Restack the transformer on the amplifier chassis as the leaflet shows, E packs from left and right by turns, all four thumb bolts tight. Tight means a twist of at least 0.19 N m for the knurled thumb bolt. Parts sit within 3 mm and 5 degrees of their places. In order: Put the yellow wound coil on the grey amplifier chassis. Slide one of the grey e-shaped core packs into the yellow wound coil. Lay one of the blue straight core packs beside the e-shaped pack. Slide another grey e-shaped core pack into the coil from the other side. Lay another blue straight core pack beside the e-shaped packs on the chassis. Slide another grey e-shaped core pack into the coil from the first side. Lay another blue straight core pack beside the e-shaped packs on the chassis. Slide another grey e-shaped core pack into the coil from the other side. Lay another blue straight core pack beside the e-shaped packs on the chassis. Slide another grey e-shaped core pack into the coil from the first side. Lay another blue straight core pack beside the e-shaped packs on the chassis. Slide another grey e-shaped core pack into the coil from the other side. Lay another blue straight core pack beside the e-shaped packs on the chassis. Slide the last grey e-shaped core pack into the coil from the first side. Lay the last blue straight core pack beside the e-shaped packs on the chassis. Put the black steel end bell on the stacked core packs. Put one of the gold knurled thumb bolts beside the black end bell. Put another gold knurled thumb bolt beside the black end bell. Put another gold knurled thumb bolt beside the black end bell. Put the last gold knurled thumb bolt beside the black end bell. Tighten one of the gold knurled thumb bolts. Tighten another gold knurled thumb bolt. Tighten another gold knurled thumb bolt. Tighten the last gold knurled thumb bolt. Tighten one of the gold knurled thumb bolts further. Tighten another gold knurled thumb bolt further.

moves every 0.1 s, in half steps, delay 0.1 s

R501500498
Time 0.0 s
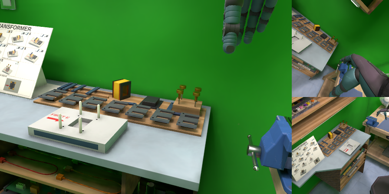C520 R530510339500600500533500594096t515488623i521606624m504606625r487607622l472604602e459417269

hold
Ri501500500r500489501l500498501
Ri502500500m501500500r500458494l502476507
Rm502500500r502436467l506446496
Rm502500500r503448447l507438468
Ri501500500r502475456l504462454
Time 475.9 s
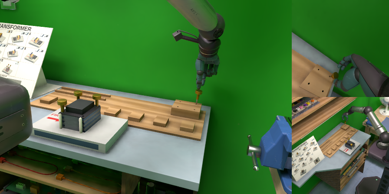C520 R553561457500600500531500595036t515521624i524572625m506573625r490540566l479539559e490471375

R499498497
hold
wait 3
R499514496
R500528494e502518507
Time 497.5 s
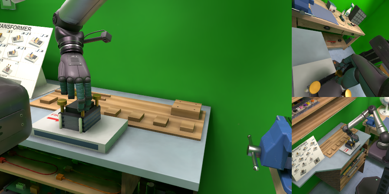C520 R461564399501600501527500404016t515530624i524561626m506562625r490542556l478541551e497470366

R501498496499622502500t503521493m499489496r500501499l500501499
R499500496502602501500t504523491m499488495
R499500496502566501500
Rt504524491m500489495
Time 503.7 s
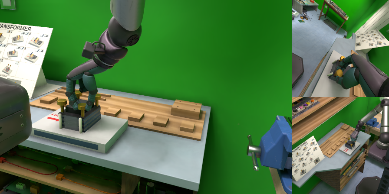C520 R461564399500600500413500549017t513531624i524562625m507563625r490541559l479540554e496444333

R499498496500638500500
R499498496500638500500t505523492r500501499l500501498
R497498495500638500500e533542513
R497498495500638500500
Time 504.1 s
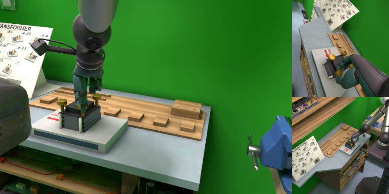C520 R461564399500600500480500598017t514531624i524562625m507563625r490542557l478541552e498444325

R497498495500638500500r499501499e517554605
R497498497500636500500
R497498497499636497500e483552644
R499498497499638497500
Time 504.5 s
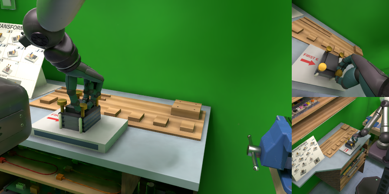C520 R461564399499600501560500580017t514531624i524562625m507563625r490543556l478542551e502453339

R499498497499638497500e471554619
R499498497498638499500
R499498497498638499500e483550570
R499498497498638499500
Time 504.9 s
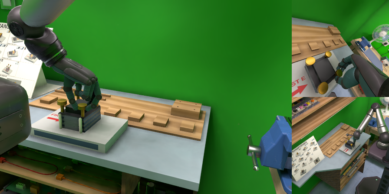C520 R461564399499600501600500508017t514531624i524562625m507562625r489543556l478542551e497462360

R501498498498638499500e500546532
R501498498500636500500
R501498498500636500500
R501498498499636502500e527532482
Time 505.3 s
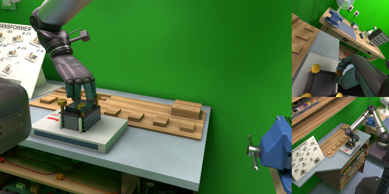C520 R460564399500600501572500431017t515531624i524562625m507562625r489543556l478542551e496470367

R503498499499638502500
R503498497501636503500
R501498496500624500500e541514442
R502498494500604500500
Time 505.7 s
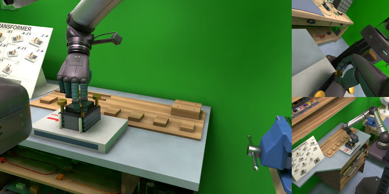C520 R461564399500600500497500400017t514531624i524562625m507562625r489543556l478542551e502474362

R500498494499568502500
hold
R499498496
hold
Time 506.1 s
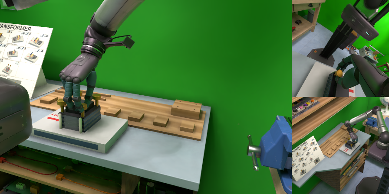C520 R461564399500600500450500413017t513530624i524561625m507562625r489543556l478542551e506475354

hold
R499498497500500500500
hold
hold
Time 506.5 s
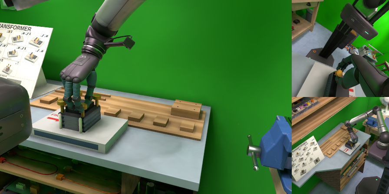C520 R461564399500600500449500414017t514530624i524562625m507562625r489543556l478542551e507475354

hold
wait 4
R499498496500472500500t503517495i499493498m499493497
R499498496500440500500t501505499i500498499m500498499
R499498497501404498500t500499500i500501500m500501500
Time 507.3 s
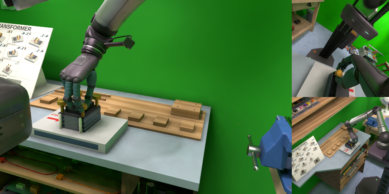C520 R461564399500600500453500412017t514530624i524562625m506562625r489543556l478542551e506475355

R499498497501380498500t500497500i500503500m501504500
R499498497501368498500t500495499i500506500m500506500e462488551
R498498499500364500500i500506500m500506500r500499502l500499501
R498498499500364500500t500497500r500498506l501498505
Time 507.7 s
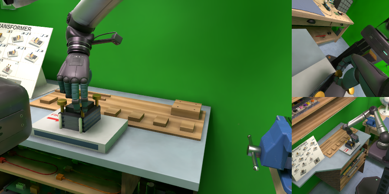C520 R461564399500600501518501402024t514526624i524565625m507566625r489543556l478542551e500473364

R498498499501364498500t501499500r500499505l501498504e479470512
R499498497501364498500r500499503l501498506
R499500497501364498500r501498503
R501500496499364497500r501498504l500500504e505458461
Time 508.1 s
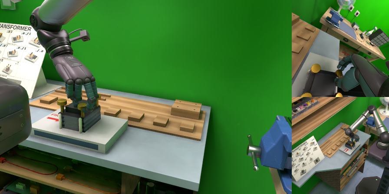C520 R460564399500600501586501448031t515524624i524569625m507570625r490541561l478540555e496468366

R499498496499364497500l500500502
R499498496501364498500r500500502e526456416
R499498496500364500500r499501502
R501498496500364500500e532454367
